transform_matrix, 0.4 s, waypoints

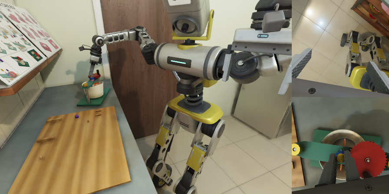R 269 -562 175, 35 -15 -93, -40 -92 0, 16. L 195 281 309, 0 0 -100, 0 -100 0, 110. Base. Camera 613 359 441, -59 -67 -44, -74 67 -3
right matrix: 0.851 -0.396 0.345 0.269 -0.367 -0.918 -0.149 -0.562 0.376 0.000 -0.927 0.175; gripper: 0.016
left matrix: 1.000 0.000 0.000 0.195 0.000 -1.000 0.000 0.281 0.000 0.000 -1.000 0.309; gripper: 0.110
base: 0.000 0.000 0.000

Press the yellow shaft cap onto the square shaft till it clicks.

right matrix: 0.851 -0.396 0.345 0.270 -0.367 -0.918 -0.149 -0.562 0.376 0.000 -0.927 0.163; gripper: 0.000
